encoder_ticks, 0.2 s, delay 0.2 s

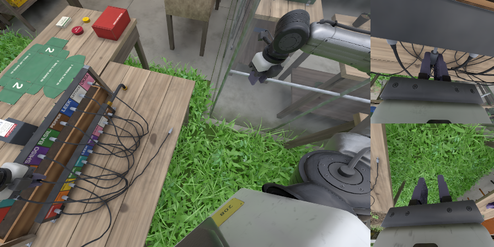R joints 60 95 -55 129 95 -92 55, 330 -450 333, 0 0 -100, -34 -94 0, 25. L joints 90 66 -103 99 88 -77 72, 501 418 220, 0 0 -100, 63 -78 0, 12. Torso joints 417. Base. Head -35 69. Camera 206 -32 740, 30 -21 -93, -57 -82 0
2727,3124,1419,3511,3124,1002,2673,25,3068,2801,878,3174,3051,1171,2867,12,417,0,0,2048,1650,2831

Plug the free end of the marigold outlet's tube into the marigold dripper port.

2727,3124,1419,3511,3124,1002,2673,25,3065,2796,877,3164,3046,1175,2863,0,417,0,0,2048,1651,2831
